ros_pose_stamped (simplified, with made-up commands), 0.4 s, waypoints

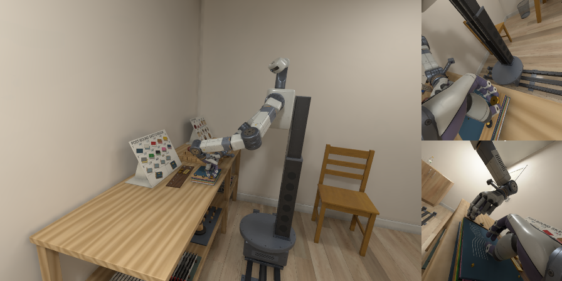R 431 312 50, 13 66 -74, 14 73 67, 9, tips 16 37 122, 24 61 125, 7 61 125, -10 40 66, -21 39 59. L 386 429 56, 1 -1 -100, 63 78 0, 14, tips 19 -29 124, 27 -59 126, 5 -57 125, -10 -43 56, -22 -42 51. Base. Camera 41 1583 590, 29 -93 -25, -95 -31 5
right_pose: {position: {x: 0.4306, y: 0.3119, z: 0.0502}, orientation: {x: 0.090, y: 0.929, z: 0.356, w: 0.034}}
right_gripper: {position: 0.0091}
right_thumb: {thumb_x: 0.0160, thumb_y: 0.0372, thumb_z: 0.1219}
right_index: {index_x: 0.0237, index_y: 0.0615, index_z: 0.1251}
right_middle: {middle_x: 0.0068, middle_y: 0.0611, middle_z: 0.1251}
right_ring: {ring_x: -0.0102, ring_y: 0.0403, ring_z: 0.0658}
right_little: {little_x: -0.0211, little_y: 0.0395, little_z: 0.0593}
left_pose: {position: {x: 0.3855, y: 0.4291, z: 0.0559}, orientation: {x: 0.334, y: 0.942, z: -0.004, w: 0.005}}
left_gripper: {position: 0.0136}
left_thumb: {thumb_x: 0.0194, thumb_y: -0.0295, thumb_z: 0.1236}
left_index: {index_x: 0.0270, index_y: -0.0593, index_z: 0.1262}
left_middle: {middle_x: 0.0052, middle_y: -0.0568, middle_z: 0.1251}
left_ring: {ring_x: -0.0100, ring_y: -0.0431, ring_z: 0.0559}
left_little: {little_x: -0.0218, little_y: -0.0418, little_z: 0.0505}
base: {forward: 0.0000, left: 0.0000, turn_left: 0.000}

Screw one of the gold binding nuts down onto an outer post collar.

right_pose: {position: {x: 0.4332, y: 0.3089, z: 0.0363}, orientation: {x: 0.092, y: 0.932, z: 0.347, w: 0.036}}
right_gripper: {position: 0.0426}
right_thumb: {thumb_x: 0.0133, thumb_y: 0.0045, thumb_z: 0.1253}
right_index: {index_x: 0.0237, index_y: 0.0615, index_z: 0.1250}
right_middle: {middle_x: 0.0068, middle_y: 0.0610, middle_z: 0.1251}
right_ring: {ring_x: -0.0103, ring_y: 0.0402, ring_z: 0.0658}
right_little: {little_x: -0.0210, little_y: 0.0396, little_z: 0.0589}
left_pose: {position: {x: 0.3868, y: 0.4309, z: 0.0537}, orientation: {x: 0.178, y: 0.984, z: -0.005, w: 0.001}}
left_gripper: {position: 0.0325}
left_thumb: {thumb_x: 0.0156, thumb_y: -0.0213, thumb_z: 0.1238}
left_index: {index_x: 0.0254, index_y: -0.0696, index_z: 0.1250}
left_middle: {middle_x: 0.0069, middle_y: -0.0696, middle_z: 0.1252}
left_ring: {ring_x: -0.0100, ring_y: -0.0431, ring_z: 0.0599}
left_little: {little_x: -0.0208, little_y: -0.0398, little_z: 0.0555}
base: {forward: 0.0002, left: 0.0000, turn_left: 0.000}
